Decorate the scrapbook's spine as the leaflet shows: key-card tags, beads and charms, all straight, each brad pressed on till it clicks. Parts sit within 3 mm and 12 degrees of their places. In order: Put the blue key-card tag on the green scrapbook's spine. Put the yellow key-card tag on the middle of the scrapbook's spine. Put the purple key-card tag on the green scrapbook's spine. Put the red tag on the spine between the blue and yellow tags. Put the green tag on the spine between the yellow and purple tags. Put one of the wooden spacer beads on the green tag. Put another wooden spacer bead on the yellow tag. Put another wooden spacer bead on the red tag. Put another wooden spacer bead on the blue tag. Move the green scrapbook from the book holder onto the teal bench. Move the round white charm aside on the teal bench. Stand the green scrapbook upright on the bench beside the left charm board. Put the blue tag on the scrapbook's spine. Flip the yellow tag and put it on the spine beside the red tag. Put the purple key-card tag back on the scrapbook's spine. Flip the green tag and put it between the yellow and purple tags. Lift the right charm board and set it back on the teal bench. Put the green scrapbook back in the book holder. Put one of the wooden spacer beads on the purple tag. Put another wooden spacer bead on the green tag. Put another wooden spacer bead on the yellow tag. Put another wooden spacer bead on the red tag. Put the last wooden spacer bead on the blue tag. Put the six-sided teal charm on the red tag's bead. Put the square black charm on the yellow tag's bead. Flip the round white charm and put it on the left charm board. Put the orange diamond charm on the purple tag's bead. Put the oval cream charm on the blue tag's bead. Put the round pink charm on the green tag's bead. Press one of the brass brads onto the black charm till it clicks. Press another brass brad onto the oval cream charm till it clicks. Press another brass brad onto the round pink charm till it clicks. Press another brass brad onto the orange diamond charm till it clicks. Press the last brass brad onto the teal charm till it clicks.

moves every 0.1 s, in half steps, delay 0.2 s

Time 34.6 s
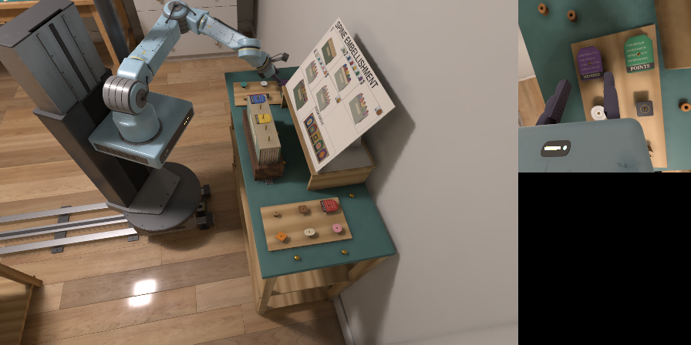C556 R532703508564576508512500401052e426656540

R511506502e508514500
R524512503
R530520503
R530522503
R521522503
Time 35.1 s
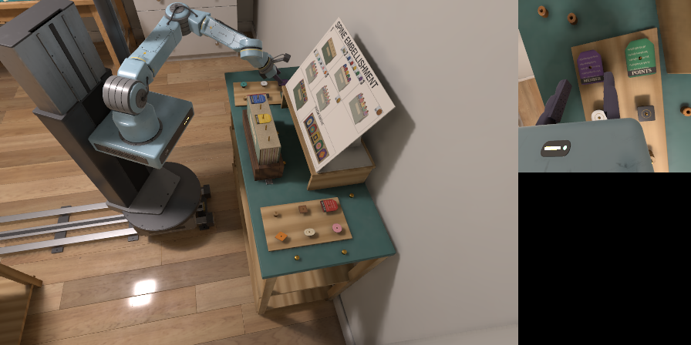C556 R534705508564577508512500401052e429658540

R511520502
R505512507
R500506508
hold
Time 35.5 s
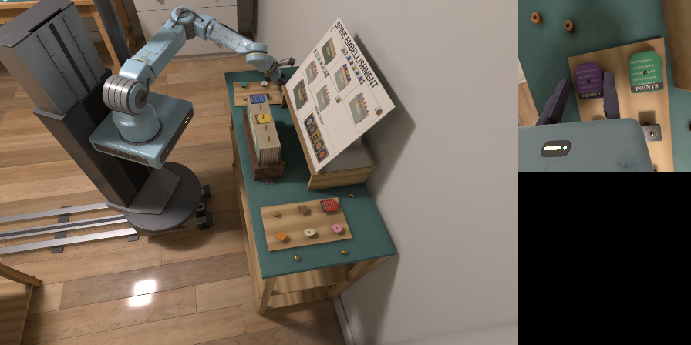C556 R539709509564577508512500401052e433661539

hold
R500500500500500500485
hold
hold
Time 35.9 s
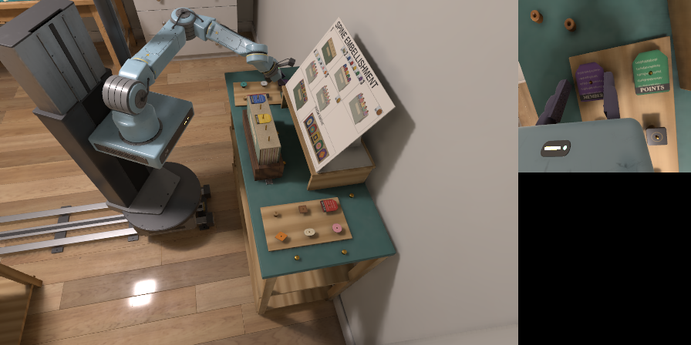C556 R539710510564576508512500401052e432662539

hold
R500500500500500500492
hold
R500498500
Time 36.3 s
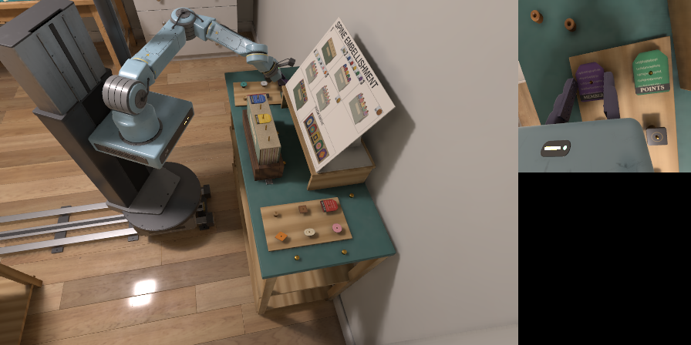C556 R539710510564576508512500401041e432662539

R498484496500500500504
R494468489
R485450472e494468497
R475440459
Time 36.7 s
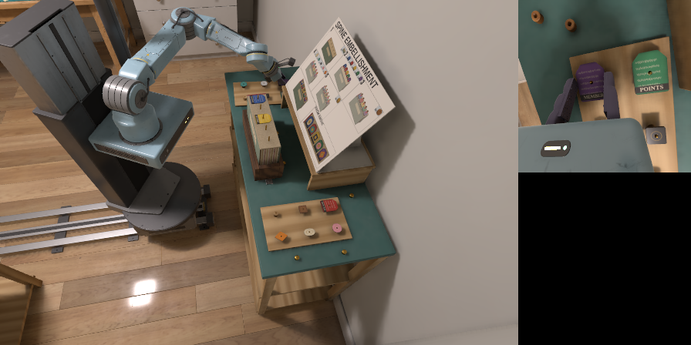C556 R539709510564576508512500401041e432661539

R468432446
R465428438499498501500
R465426435e495438485
R464428432e498442482
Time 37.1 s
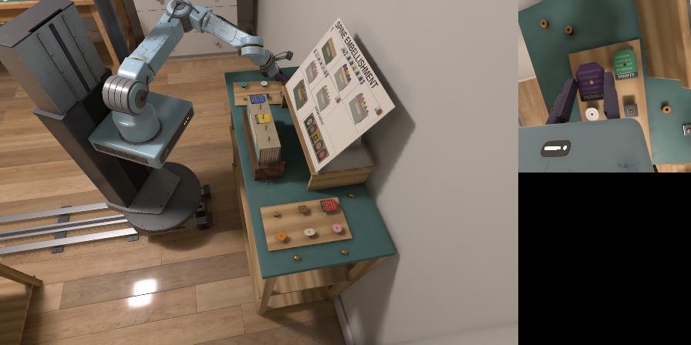C556 R534696501564576508512500401041e431651538

R464432429500498500500e503444479
R467438424
R471446419
R472452412500498500500
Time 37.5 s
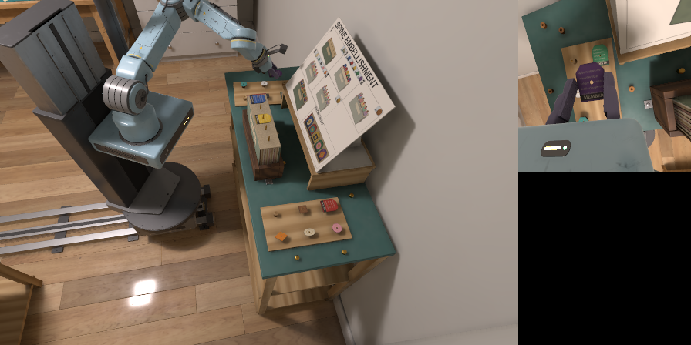C556 R526680487564576509514500401041e430638534

R476462408e535452456
R479468402500498500500e543458453
R481474399e548460444
R483482397499498501500e551460438
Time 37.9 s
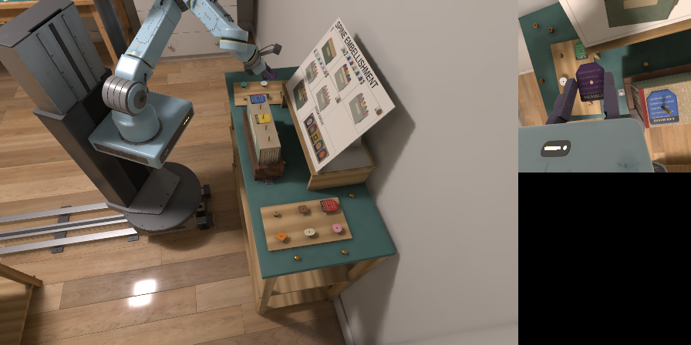C556 R520670468564576510515500401041e435626526

R486490400499498501500e555466434
R487494396500498500500e560470425
R488498397e560474422
R491500394e558476415
